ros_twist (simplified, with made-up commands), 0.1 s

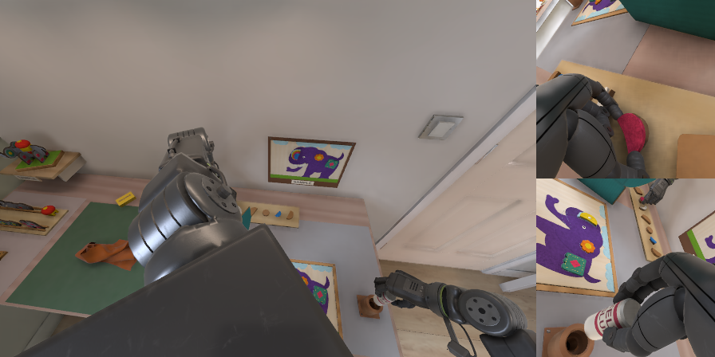R 413 -3 155, 0 0 -100, -30 95 0, 22, tips 13 21 104, 20 55 104, 5 56 105, -9 36 47, -18 35 42. L 187 567 12, 0 0 -100, -40 92 0, 23, tips 14 -14 91, 14 -63 91, 5 -36 59, -8 -34 52, -17 -33 47. Base. Head 59 49. Camera 93 69 746, 34 56 -75, 86 -52 0

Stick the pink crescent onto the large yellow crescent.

right_twist: {linear: {x: 0.000, y: 0.000, z: 0.000}, angular: {x: 0.00, y: 0.00, z: 0.00}}
right_gripper: {position: 0.007}
right_thumb: {thumb_x: -0.003, thumb_y: 0.009, thumb_z: 0.000}
right_index: {index_x: 0.004, index_y: 0.017, index_z: 0.003}
right_middle: {middle_x: 0.000, middle_y: 0.000, middle_z: 0.000}
right_ring: {ring_x: 0.000, ring_y: 0.000, ring_z: 0.000}
right_little: {little_x: 0.000, little_y: 0.000, little_z: 0.000}
left_twist: {linear: {x: 0.000, y: 0.001, z: 0.040}, angular: {x: 0.00, y: 0.00, z: 0.00}}
left_gripper: {position: 0.008}
left_thumb: {thumb_x: 0.000, thumb_y: 0.000, thumb_z: 0.000}
left_index: {index_x: 0.000, index_y: 0.000, index_z: 0.000}
left_middle: {middle_x: 0.000, middle_y: 0.000, middle_z: -0.016}
left_ring: {ring_x: 0.000, ring_y: 0.000, ring_z: -0.015}
left_little: {little_x: -0.004, little_y: 0.008, little_z: -0.011}
cmd_vel: {linear: {x: 0.000, y: 0.000}, angular: {z: 0.00}}
head: {pan: 0.00, tilt: 0.00}
